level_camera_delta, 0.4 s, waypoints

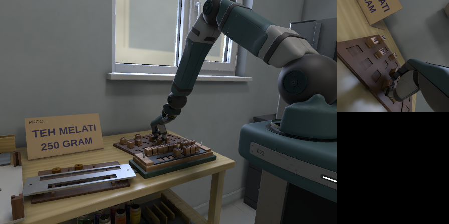R -20 331 968, 15 97 17, -74 0 67, 9, tips 15 29 124, 15 63 125, 6 44 74. Base. Camera 365, 1 20 98, 100 -5 0

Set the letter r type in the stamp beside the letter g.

R501467499500499500491t501511497i501489497m500500495 B500500500
